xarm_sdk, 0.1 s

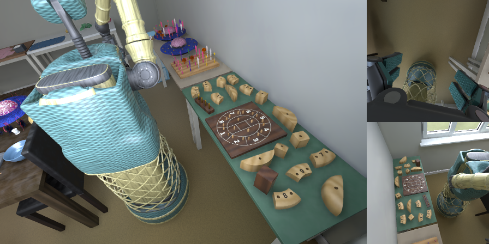R 582 53 261, 0 0 -100, 0 -100 0, 112. Base. Camera -748 -370 803, 71 2 -71, -12 -98 -15
arm.set_servo_cartesian([581.9, 53.5, 261.4, 180.0, 0.0, 0.0])
arm.set_gripper_position(849)
base.move(0.0, 0.0, 0.0)

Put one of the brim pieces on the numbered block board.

arm.set_servo_cartesian([581.4, 53.4, 261.8, 180.0, 0.0, 0.0])
base.move(-0.1, 0.0, -4.1)
